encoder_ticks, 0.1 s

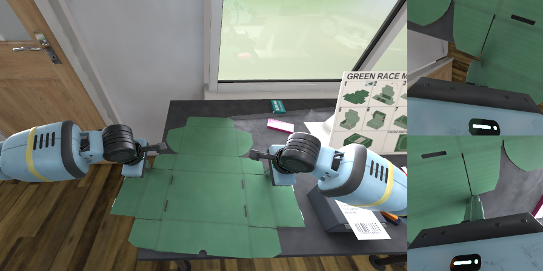R joints 77 47 -62 116 48 -89 -29, 501 -222 14, 32 -1 -95, 95 -1 32, 0. L joints 106 46 -95 110 59 -73 -20, 527 202 15, 31 -1 -95, -95 0 -31, 0. Torso joints 384. Base. Head 0 46. Camera 203 0 508, 70 0 -72, 0 -100 0
2930,2579,1341,3373,2589,1033,1714,0,3249,2566,964,3304,2718,1223,1826,0,384,0,0,2048,2048,2571

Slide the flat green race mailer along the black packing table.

2908,2596,1336,3431,2579,1019,1745,0,3238,2602,962,3381,2688,1204,1875,0,384,0,0,2048,2050,2570
